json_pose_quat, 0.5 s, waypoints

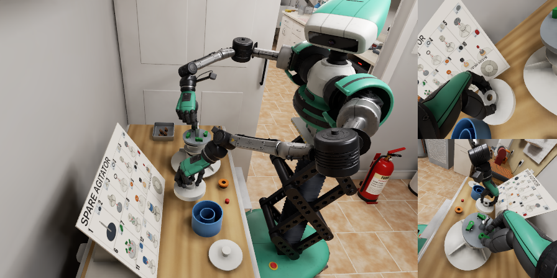R 519 -12 186, -21 5 -98, 24 97 0, 0, tips 15 36 125, 16 57 126, 7 45 64, -10 42 57, -22 41 52. L 540 215 87, 1 1 -100, -100 0 -1, 30, tips 16 -22 125, 24 -68 125, 6 -67 125, -10 -43 56, -22 -42 51. Base. Camera 570 923 751, -10 -83 -56, -99 8 6
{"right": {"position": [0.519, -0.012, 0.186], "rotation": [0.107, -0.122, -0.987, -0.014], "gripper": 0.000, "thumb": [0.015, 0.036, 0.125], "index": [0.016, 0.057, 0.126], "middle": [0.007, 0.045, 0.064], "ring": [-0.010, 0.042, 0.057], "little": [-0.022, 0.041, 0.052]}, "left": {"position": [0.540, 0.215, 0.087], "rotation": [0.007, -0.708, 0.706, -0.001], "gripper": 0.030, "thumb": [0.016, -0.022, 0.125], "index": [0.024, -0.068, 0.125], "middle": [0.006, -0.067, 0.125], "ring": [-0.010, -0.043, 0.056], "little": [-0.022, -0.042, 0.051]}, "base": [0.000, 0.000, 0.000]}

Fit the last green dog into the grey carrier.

{"right": {"position": [0.520, -0.012, 0.179], "thumb": [0.016, 0.045, 0.123], "index": [0.018, 0.049, 0.124], "middle": [0.007, 0.045, 0.065], "ring": [-0.010, 0.041, 0.058], "little": [-0.021, 0.041, 0.053]}, "left": {"position": [0.540, 0.216, 0.087], "gripper": 0.016, "thumb": [0.017, -0.040, 0.121], "index": [0.022, -0.056, 0.122], "middle": [0.006, -0.062, 0.123], "ring": [-0.011, -0.043, 0.055], "little": [-0.021, -0.041, 0.051]}}
